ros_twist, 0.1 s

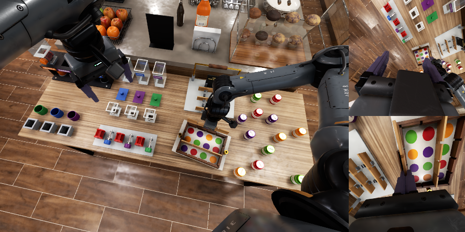R 327 -334 865, 0 -1 -100, -55 83 -1, 4. L 508 -49 1244, 0 0 -100, 0 -100 0, 94. Base. Camera 207 -36 1605, 32 -24 -91, -60 -80 0

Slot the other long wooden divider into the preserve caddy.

right_twist: {linear: {x: -0.093, y: 0.120, z: -0.062}, angular: {x: 0.01, y: 0.02, z: -0.12}}
right_gripper: {position: 0.000}
left_twist: {linear: {x: 0.000, y: 0.000, z: 0.000}, angular: {x: 0.00, y: 0.00, z: 0.00}}
left_gripper: {position: 0.094}
cmd_vel: {linear: {x: 0.000, y: 0.000}, angular: {z: 0.00}}
